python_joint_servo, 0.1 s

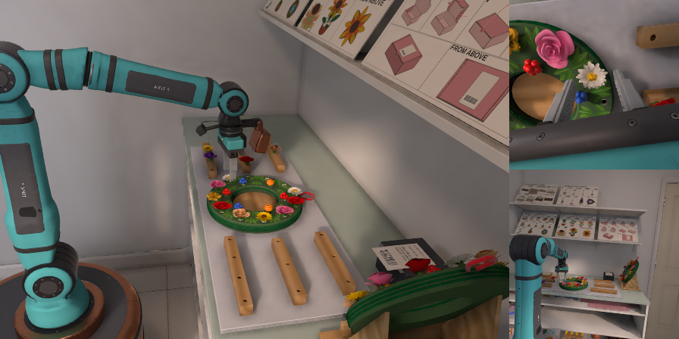R joints -17 -5 109 0 75 -3, 577 157 916, 0 0 -100, -34 94 0, 53. Base. Camera 629 -953 1499, 2 89 -46, 100 0 4
arm.servo_j([-0.296, -0.083, 1.910, -0.001, 1.314, -0.048])
arm.gripper.move(0.053)
base.move(0.000, 0.000, 0.000)

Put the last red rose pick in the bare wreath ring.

arm.servo_j([-0.343, -0.050, 1.846, -0.001, 1.345, -0.028])
arm.gripper.move(0.066)
